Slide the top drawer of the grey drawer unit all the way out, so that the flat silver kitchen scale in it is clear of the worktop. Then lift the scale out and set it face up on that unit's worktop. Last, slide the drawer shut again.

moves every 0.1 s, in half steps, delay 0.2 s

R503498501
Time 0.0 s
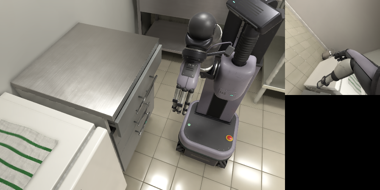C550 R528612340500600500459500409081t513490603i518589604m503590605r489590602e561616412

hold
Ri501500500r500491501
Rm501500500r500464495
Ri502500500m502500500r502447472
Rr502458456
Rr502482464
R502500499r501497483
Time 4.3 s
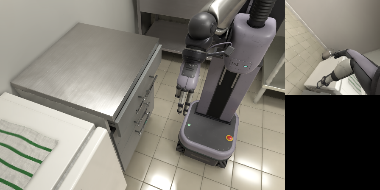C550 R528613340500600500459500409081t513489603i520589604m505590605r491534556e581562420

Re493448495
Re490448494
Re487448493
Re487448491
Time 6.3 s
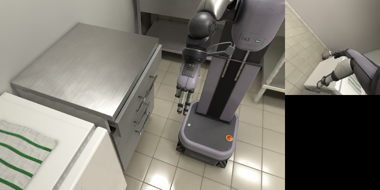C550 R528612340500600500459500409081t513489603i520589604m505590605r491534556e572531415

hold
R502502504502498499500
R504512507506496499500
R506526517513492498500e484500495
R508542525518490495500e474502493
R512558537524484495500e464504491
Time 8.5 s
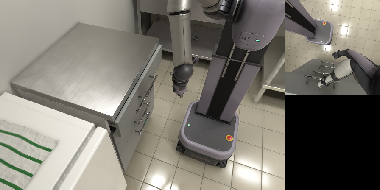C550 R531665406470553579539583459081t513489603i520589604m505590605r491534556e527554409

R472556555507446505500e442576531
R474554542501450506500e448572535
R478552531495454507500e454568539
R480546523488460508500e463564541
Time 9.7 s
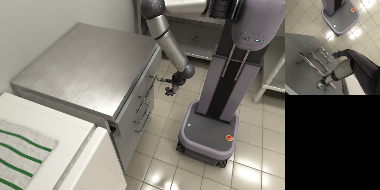C550 R519687421421547539545588484081t513489603i520589604m505590605r491534556e506585426

hold
hold
hold
hold
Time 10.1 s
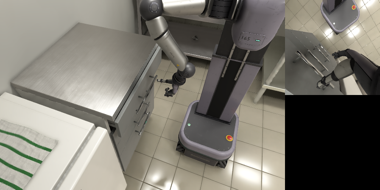C550 R518688420419547534543588482081t513489603i520589604m505590605r491534556e505587429

hold
hold
R504498500
hold
hold
R502498499
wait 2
R495500503499500498500t500508501i500489501m500492500
R487504505498500496500t500512501i500485501m500488500
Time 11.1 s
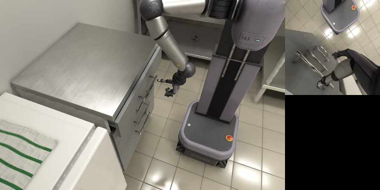C550 R519688420419547534543588482081t513489603i520589604m505590605r491534556e505587429

R478506509t500512501i500487500m500488500
R474506511497500495500t500512500i500489500m500488500
R471506510497500495500t500512500i500488500m500488500
R474506511497500495500t500512500i500488500m500488500
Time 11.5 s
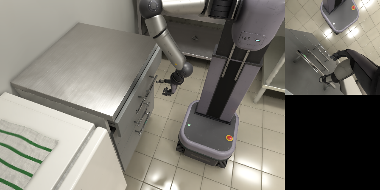C550 R516689422420549534545587481058t513503605i520572605m505575605r491534556e504587433

R474506511497498495500t500511500i500495500m500488500
R474506511497498495500t500509500i500495500m500495500
R474508511497500495500t500503500m500495500
R474510511497500495500t500503500
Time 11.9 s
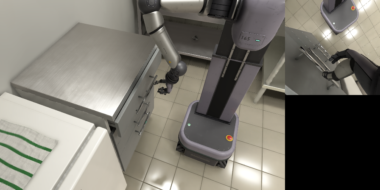C550 R511690423421552533548585480032t513517605i520562605m505561605r491534556e504585439

R471514513497500495500t501508498i500495499m500494498r500500499e498502532
R467518514497500495500t500503500i500496500m500497500r501500500e498504532
R466518513497500495500t500504500i500495500m500496500r500500501
R472516512i500496501m500497501r500500501
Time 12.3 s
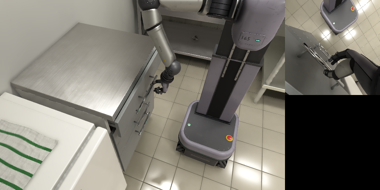C550 R506693425423555532551583479021t513523604i520556605m505557604r492534555e503585443

R481510507t500504500i500495500m500495500
R493504504499500498500t500504500i500494500m500495500
R498502501t500504500i500493500m500495500
Rt500504500i500494500m500495500
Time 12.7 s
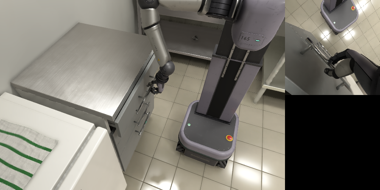C550 R502695427424557531553582478013t513526604i520550606m505552605r492534556e503586445

Rt499504500i500493499m500495500
Rt499504500i500499499m500495500
Rt500504500m500495500
R510498497t500505500m500496500
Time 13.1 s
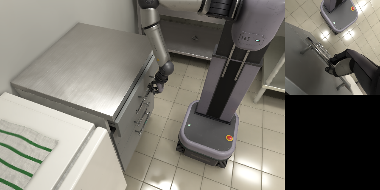C550 R502696427424558531553582478004t513530604i521547606m505547605r492534556e503586446

R524498490499500498500t500505500m500499500
R545498482499500494500t501509497i499494498m500495497r500500499
R564496472496500488500t504526487i497488495m499488492r500500498
R589496464494500483500t506540475i496482491m498482487r500500497
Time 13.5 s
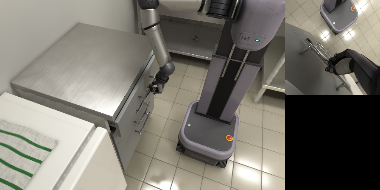C550 R503696427425558531553582478004t512530606i520547605m505544606r492534556e503586445

R611494453490500480500t506540474i496483491m498482488e499514471
R628494447490500476500t505534477i496481490r500500498e502522459
R636494445489500474500t504528481i497480489m499487491r500500498e504524446
R638494444491500478500r500500498
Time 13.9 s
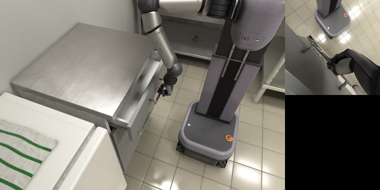C550 R519696419431567529562574474000t514540602i519545605m505539603r492534553e503588439

R639494443492500484500r500500498
R641494442495498489500i496480489m499487492r500500498
R643494441496498493500r500500498
R639494443496500493500e552542386
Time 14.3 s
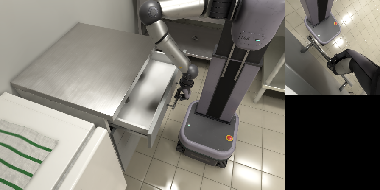C550 R541696410438574526569567471000t513540602i519545604m505539603r492534550e506593424

R632494447r500501498e555544401
R614494456497500495500
R588494467
R564494477498500496500
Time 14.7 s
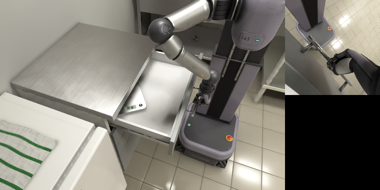C550 R563696401440576525570565471000t513540602i519545604m505539603r492535548e515601406

R547494483t503527482i495479489r500501499
R535494489
R523494493
hold
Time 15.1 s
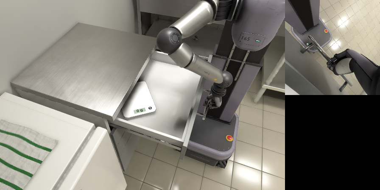C550 R571696398441577524571564470000t513540602i520545605m505539603r492535547e520603400

hold
hold
R514494497
R527494491
R549494482500498496500
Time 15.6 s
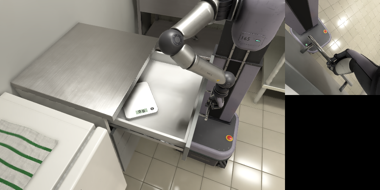C550 R573696397441577524571564470000t513540602i520544605m505539603r492536547e522604398

R566492476t502527482i494479488m499488493r500501500
R575492471e544516462
R575492471498500496500e547520465
R564492477e542518472
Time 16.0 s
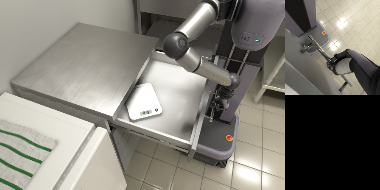C550 R581696394442578524572563470000t513540602i520544604m505539603r492536547e528606393

R554492482
R542492486
R537492488
R531492491
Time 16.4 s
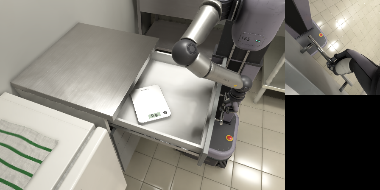C550 R590696390443578524572562470000t513540602i520544604m505539603r492537547e534609389

R529492492
hold
Rt505531479i495483491m498486490
R520492495
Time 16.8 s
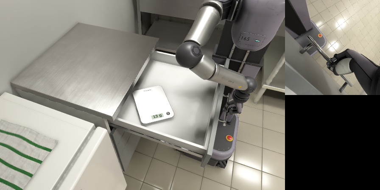C550 R592697389443578524572562470000t513538602i520543604m505538603r492537547e537609387

hold
hold
R516490496t503525485i496487494m499490493
R513490498t501509496i499496498m499497498
R511490499t500499500i500501500m500501500
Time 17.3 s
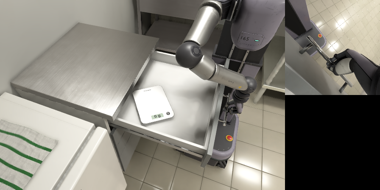C550 R592697389443578524572562470000t514538602i520543604m505537603r492537547e537610387

Rt500498500i500502500m500502500
R506492499t500498500i500503500m501502500
Rt500499499i500503499m501502498
R502494499t500488500i499512500m501515499r500498504
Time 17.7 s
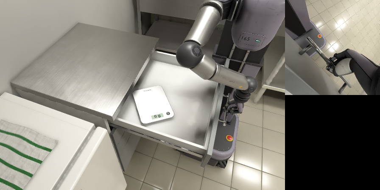C550 R593696389443579524573561470000t513532603i521546605m504542605r492537547e537609387

R502494499t500485500i499515500m501519498r500497505
R504492498t499487501i499510501m500518499r500498506
R505490497t499496501i499503501m500506501r500499505
R513482494t500501501i500499501m500499502
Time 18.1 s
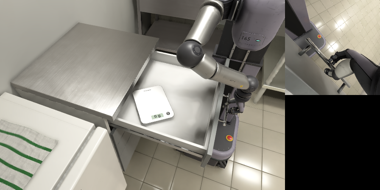C550 R594695389443579524573561470028t513519604i520560605m506560603r492534552e537608387

R519468493m500496501e508492494
R522440487500498500500i500499500e504472491
R521412483500496500500e498452492
R511388481500494500500e491430496
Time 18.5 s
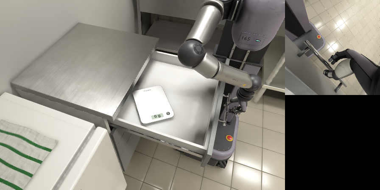C550 R596692388443579524573561470027t513520605i520559606m506559605r492534555e538607386

R496378484500490500500t500499500i500501500m500501500e479426506
R458396492500488500500
R420426502499486498500
R386460510499486498500e402454585
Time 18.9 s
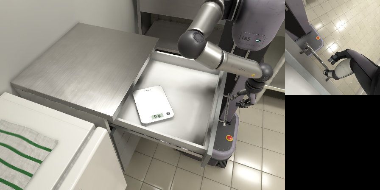C550 R596672385443579520575561473027t513520605i520559606m506560605r492534555e534595387

R372484517499484498500e393474608
R365500521499484498500
R367506525501484497500
R369514528502484499500
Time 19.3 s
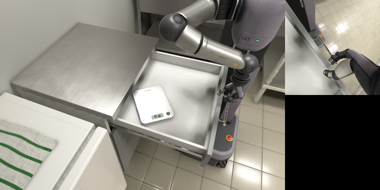C550 R575667387442580515578559479028t513519605i520560606m506560605r492534555e517589403

R372522535500482500500e437504641
R378534546499480498500e452516645
R387546555499478498500e464526646
R396560566499476498500
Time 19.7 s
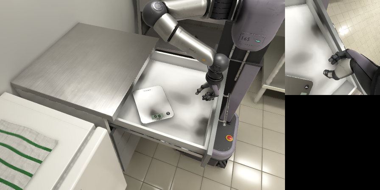C550 R556670391442581510580559486028t513519605i520560606m506560605r492534555e508588420

R408568571501476497500
R418570573501476497500
R427566568501478497500
R440554555500482500500
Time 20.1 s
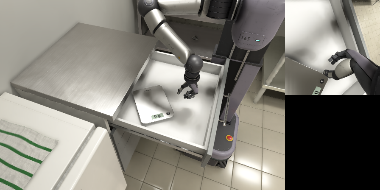C550 R538680401443582502582557497028t513519605i520560606m506560605r492534555e503593444

R457538539500486500500
R478522522
hold
hold
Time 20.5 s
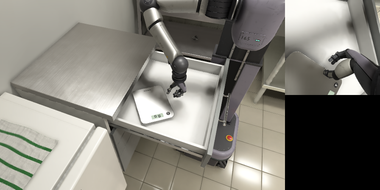C550 R528689410444583496583556506028t513519605i520560606m506560605r492534555e504597460

hold
hold
R496508497
R491520496
R485532496500498500500
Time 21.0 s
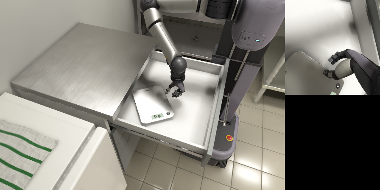C550 R528690411444583496583556506028t513519605i520560606m506560605r492534555e505597460

R482536496
R479532495
R479524495
R479516493
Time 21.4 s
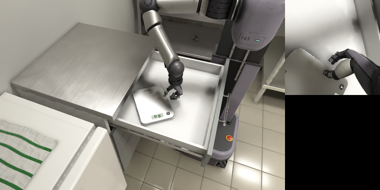C550 R525695410444583496583556507028t513519605i520560606m506560605r492534555e504597457

R477510494
R479504493
R481502494
R487502496
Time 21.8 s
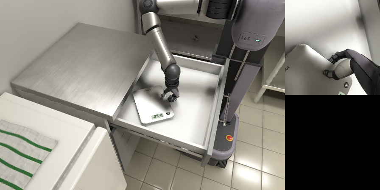C550 R521698409444583495583556507028t513519605i520559605m506560605r492534555e503597454

hold
hold
hold
Rm500499501
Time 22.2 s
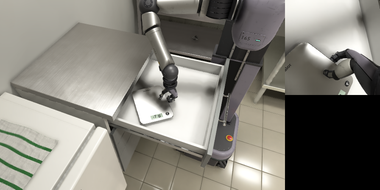C550 R520698409445583495583556507028t513519605i520559605m506560605r492534555e503597454

hold
R499500498499498503500t500505500m500495500
R499498498500496504500t500504499i500498499m500498499
R502494499498492510500t501516496i499492498m499493497r500500499
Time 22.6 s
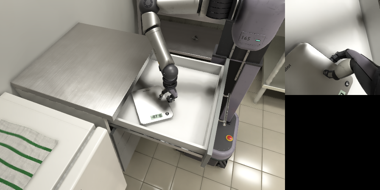C550 R519698409444583495583556507026t513520605i520559605m506558606r492534555e503597454

R504488498499488516500t503527489i498485496m499487494r500500498
R506484499496484520500t503525489i498486496r500500497
R508484498496480520500t504526485i498483494m500485493e501504506
R507488501497480517500t503523487m499485492r500500498
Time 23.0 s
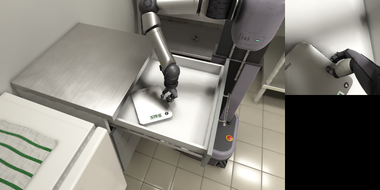C550 R519697409440579492579561510009t513533601i519554604m505554604r492534554e503597454

R507492501498482514500t503523487i498481493m499482491r500500498
Rm499482491r500500498
R504498498500494504500r500500498
Rt503523487r500500498
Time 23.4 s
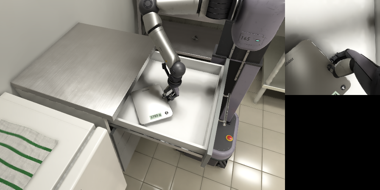C550 R520695408433572483570569517002t514536600i518551604m504551604r492534550e503597454

hold
R503498501
Rt503523487r500501499
R502496499t502521488i499485493m501485491
